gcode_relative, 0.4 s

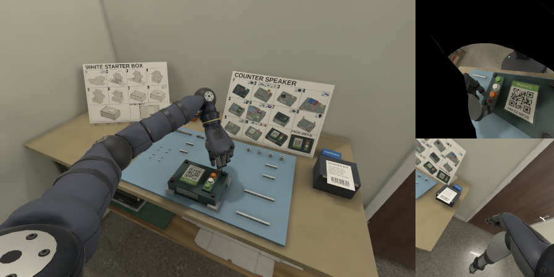R 500 -304 312, 0 0 -100, 100 0 0, 96, tips 15 -12 123, 21 106 124, 4 106 125, -13 107 122, -28 104 102. L 525 277 95, -1 -3 -100, 52 85 -3, 10, tips 15 -30 125, 15 -66 125, 7 -42 73, -10 -41 64, -22 -40 58. Base. Head 33 37. Camera 123 47 559, 67 43 -60, 54 -84 0

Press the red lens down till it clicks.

T2 G91 G1 X4.9 Y11.9 Z-0.2 A2.1 B-0.4 C-0.1 S8.8
T2 M100 (index) 0.1 1.0 0.1
T2 M100 (middle) 0.0 -1.1 0.7
T2 M100 (ring) 0.0 -0.2 1.8
T2 M100 (little) 0.6 0.8 1.9
